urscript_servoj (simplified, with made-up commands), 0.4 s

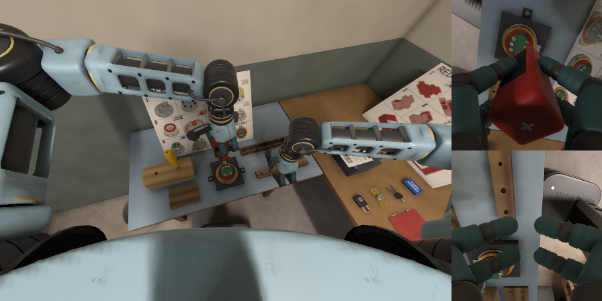R joints 84 60 -106 133 -107 77 60, 331 -182 115, 0 0 -100, -96 -27 0, 13, tips 19 -15 109, 19 14 109, -19 15 109, -19 -14 109. L joints 103 21 -102 110 -80 80 119, 374 13 220, -1 2 -100, 85 53 0, 18, tips 19 17 129, 19 -17 129, -19 -19 129, -19 20 129. Torso joints 750. Base. Head 0 60. Camera 121 -1 633, 50 0 -87, 0 -100 0
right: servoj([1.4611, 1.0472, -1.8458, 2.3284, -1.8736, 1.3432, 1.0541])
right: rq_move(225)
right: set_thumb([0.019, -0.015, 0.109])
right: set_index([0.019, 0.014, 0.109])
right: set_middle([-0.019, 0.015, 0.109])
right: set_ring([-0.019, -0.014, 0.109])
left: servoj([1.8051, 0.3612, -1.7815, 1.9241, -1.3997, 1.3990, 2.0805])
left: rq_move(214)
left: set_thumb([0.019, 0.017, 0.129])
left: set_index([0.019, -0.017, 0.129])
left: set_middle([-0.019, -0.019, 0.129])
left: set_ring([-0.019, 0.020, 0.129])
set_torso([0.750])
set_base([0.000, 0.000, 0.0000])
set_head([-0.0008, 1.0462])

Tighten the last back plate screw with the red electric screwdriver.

right: servoj([1.4605, 1.0470, -1.8463, 2.3284, -1.8747, 1.3428, 1.0547])
right: set_thumb([0.019, -0.016, 0.110])
right: set_middle([-0.019, 0.014, 0.109])
left: servoj([1.8114, 0.2557, -1.7515, 1.9059, -1.3794, 1.4044, 2.1676])
left: rq_move(248)
left: set_thumb([0.017, 0.005, 0.124])
left: set_index([0.027, 0.005, 0.120])
left: set_middle([-0.011, 0.008, 0.115])
left: set_ring([-0.012, -0.010, 0.113])
set_base([0.000, 0.000, -0.0003])
